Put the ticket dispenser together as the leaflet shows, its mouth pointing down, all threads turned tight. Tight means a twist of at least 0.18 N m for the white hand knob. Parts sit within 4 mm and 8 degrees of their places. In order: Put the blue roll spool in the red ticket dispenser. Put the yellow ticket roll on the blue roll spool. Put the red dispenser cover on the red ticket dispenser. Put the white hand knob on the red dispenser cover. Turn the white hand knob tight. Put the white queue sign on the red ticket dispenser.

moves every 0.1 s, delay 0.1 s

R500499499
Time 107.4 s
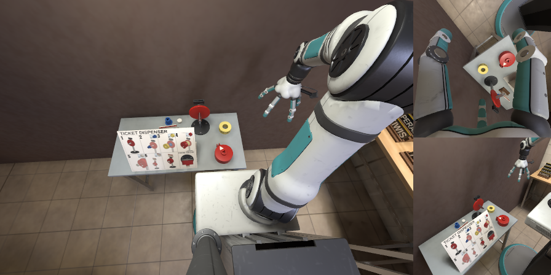C562 R579646372500600500400500494158t500410647i585472647m553573647r447573647l415472647e550530291

R498502499t500504500i496501500m498497500r502497500l504501500
R493507498500498501500t500507500i493502500m496494500r504494500l507502500
R485516497501496501500t500510500i491503500m494492500r506492500l509503500
R476525496501495502500t500510500i491503500m494492500r506492500l509503500
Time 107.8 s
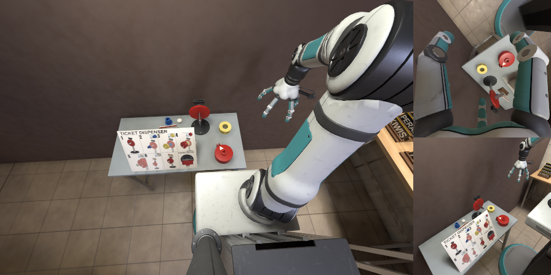C562 R576650372499600500400499491149t500418647i578474647m548567647r452567647l422474647e549530292

R469533494502494503500t500503502i494502502m496495502r504495502l506502502
R463539493502493503500t500514502i476508502m486480502r514480502l524508502
R460541491502492502500t500497499i499500499m500499499r500499499l501500499
R459542491503491502500t500498498i503499498m502503498r498503498l497499498
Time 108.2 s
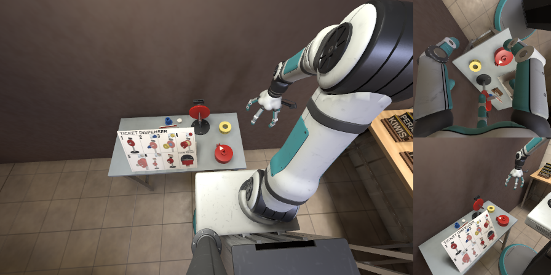C562 R563664370496600502402496482121t500428649i563479649m539554649r461554649l437479649e548531295

R459541490503492502500t500497499i503499499m502503499r498503499l497499499
R460541490504492501500t500501499i504499499m502504499r498504499l496499499
R460541490504491500500
R459540489504491500500
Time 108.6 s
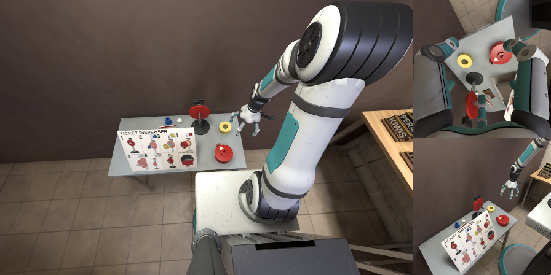C562 R545682366494600506405496469132t500424647i569477647m543559647r457559647l431477647e545534305

R458539488505491500500
R458539487506490499500
R458539487507488497500
R457538488508487496500
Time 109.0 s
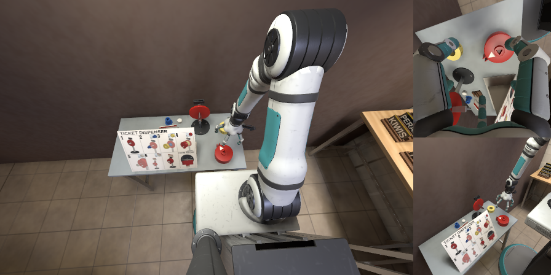C562 R526700361495599512411501455135t500424646i571477647m544561647r456561647l429477647e536541317

R459534489508488497500
R463528490508489496500
R471520492507491497500
R482513494505493498500
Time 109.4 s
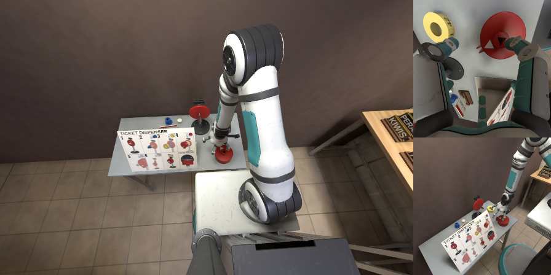C562 R509716356499597524421513440135t500424646i571477647m544561647r456561647l429477647e516554326

R492506497
R498501499
hold
hold
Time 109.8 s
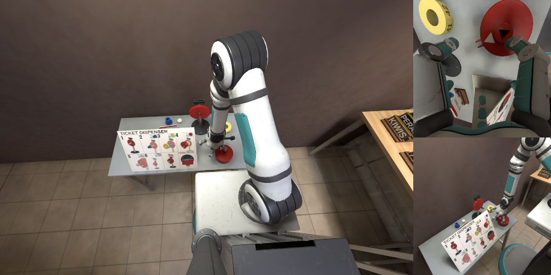C562 R506717356498597526423515438135t500424646i571477647m544561647r456561647l429477647e513556327

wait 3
R502499498
hold
hold
R500499499
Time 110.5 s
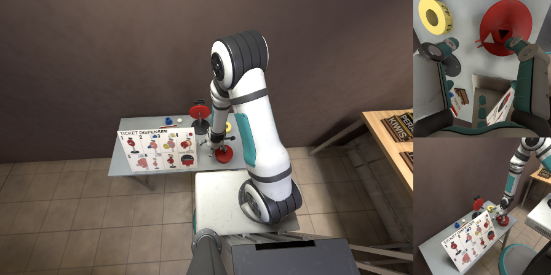C562 R506717356498597525423515438135t500424646i571477647m544561647r456561647l429477647e513556327

R497499499
R494499499
R492499498
R491499498
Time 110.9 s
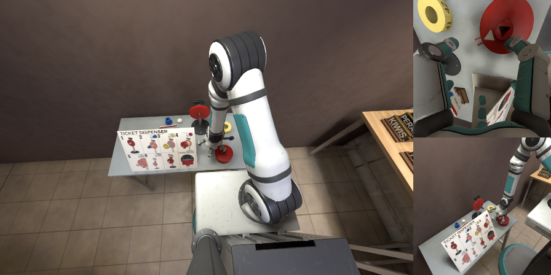C562 R504717355498597525423515438135t500424646i571477647m544561647r456561647l429477647e512556326

R492499498
R494499499
R496499499
R497499499
